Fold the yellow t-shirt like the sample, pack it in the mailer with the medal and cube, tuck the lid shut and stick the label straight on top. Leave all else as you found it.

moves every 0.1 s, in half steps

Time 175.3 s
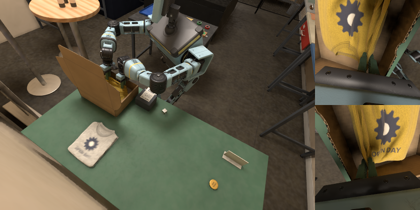C554 R426717460490598483450481415007e430660546 L457715441490598483549520585009e518653397

R502504504509500496507 L503504506509500493504
R502504504509500496500 L503504506507500495500
R501504503507500495504 L503504506507500495505
R500502504506500497500 L502502504509500496500
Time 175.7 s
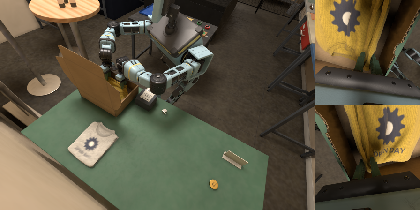C554 R427718461494599490450488414018e431660544 L458716442494599489550513586018e518655397

R502502504506500497500 L501502503506500497500
R503502502506500497500 L502500504506500497500
R501500503506500497500 L502500504
R501500503504500498500 L503500502504500498500
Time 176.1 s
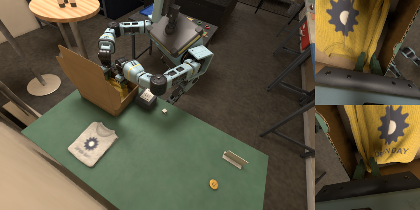C554 R427718462496600494450493414018e431660542 L458716443496600493550508586018e519656396

R503500502504500498500 L502500504504500498500
R502500504504500498500 L502500504504500498500
R501498503504500498500 L502498504504500498500
R501492503 L501492503
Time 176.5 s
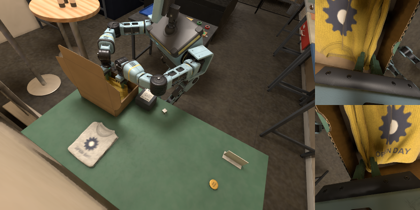C554 R427718462498600497450497414018e431660541 L459716444498600496550504586018e519656396

R502484504 L498484503
R501478505 L498478503
R500472504499500502500 L501474503
R500468500 L500470500
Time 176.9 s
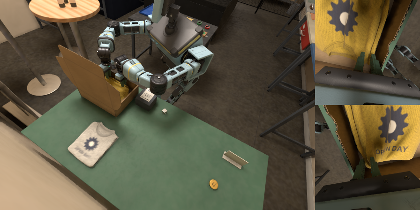C554 R427714463498600497450496414018e431658542 L459712444498600496550504586018e519654397

R500466496497500501500e500478500 L499466497499500502500
R499460490 L501460491
R496454484 L502454485497500501500
R497452477499500502500 L501452478497500501500e509468493
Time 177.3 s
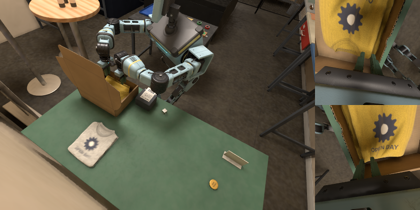C554 R427705461498600496450495414018e431653540 L459703443497600495550506586018e520650396

R494448471496500502500 L502450473497500501500
R493448468 L505450473497500501500
R493450468497500501500 L503452472
R496456472 L503458472497500501500
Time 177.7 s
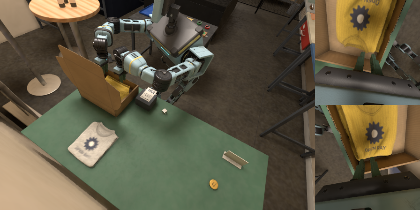C554 R426694454497600494450493414018e433648534 L459693437496600493551508586018e522644393

R496464475499500502500 L502464476
R497480485499500502500 L502478485499500502500
hold
hold
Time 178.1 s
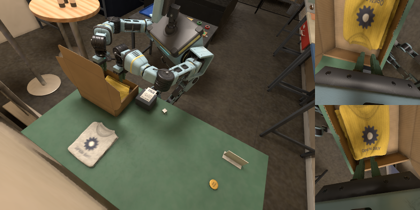C554 R425689451496600493450492414018e434646531 L460688433495600493550509586018e524641392

hold
R500498500
hold
hold
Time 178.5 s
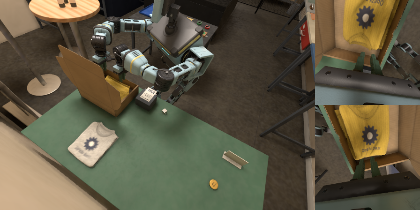C554 R425689451496600493450492414018e434646531 L460688433495600493550509586018e524641392

hold
R497518498503500499523e501504494 L493518496501500498523
R491538495504500498540e503508488 L484538491505500496540
R489554491506500497540 L478554487507500495540
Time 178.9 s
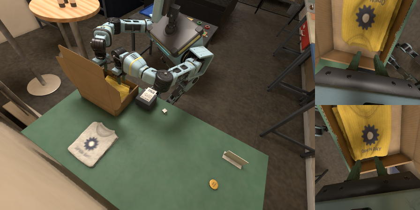C554 R424694450497600495450494414046e435647530 L457693432497600495550506586045e523644392

R487558490507500495540 L474558485507498495540
R490558494507500495540 L478556487506500497540
R491548495504500498527 L483546490505500499528
R495542497503500499500 L490542494e496516502
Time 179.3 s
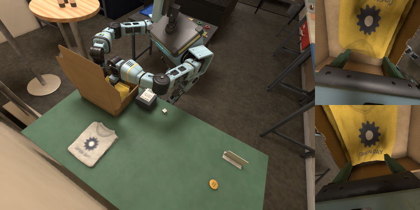C554 R422706449500600500450500414095e436652525 L453704429500600500550500587095e521651394

R497544498 L495544497
R496550500 L497550501500500500500
R497556501 L497556501
R497554501 L497552501
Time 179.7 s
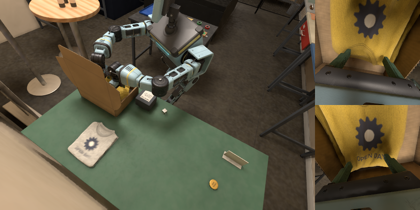C554 R421717449500600500450500414095e436658524 L452716429500600500550500587095e521656394

R499544502 L497542501
R500524500 L499524502
L500508500
hold
hold
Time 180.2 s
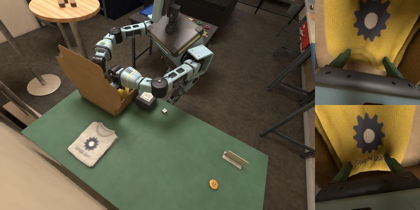C554 R421722449500600500450500414095e437662524 L452720429500600500550500587095e520659395

hold
hold
hold
R499502502
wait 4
R500502500 L500502500
R500504500
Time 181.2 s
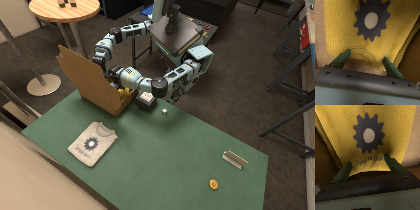C554 R421722449500600500450500414095e436662525 L452720429500600500550500587095e520659395

R500504500 L500504500
R500504500
R500504500
R500504500
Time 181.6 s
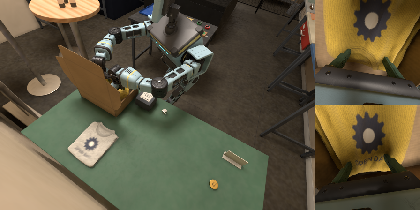C554 R421723449500600500450500414095e437662525 L452721429500600500550500587095e520660395

R500504500 L500502500
hold
R500504500
L500502500
hold
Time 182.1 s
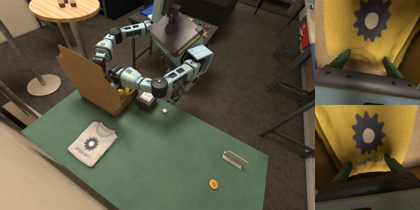C554 R421723449500600500450500414095e437662524 L452721429500600500550500587095e520660395

hold
hold
L500502500
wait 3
R498504499
R498504496 L498502496
R497502494 L497502494
